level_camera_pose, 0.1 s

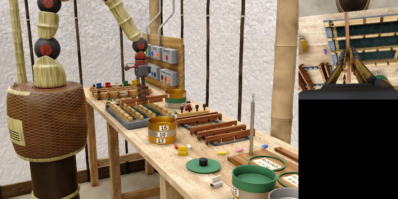R -50 469 1900, 1 100 -1, -34 1 94, 9. Base. Camera 605, -1 25 97, 100 3 0
R488617725501600499466501594009 B500500500

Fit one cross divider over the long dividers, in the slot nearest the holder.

R486622726500600500463500593000
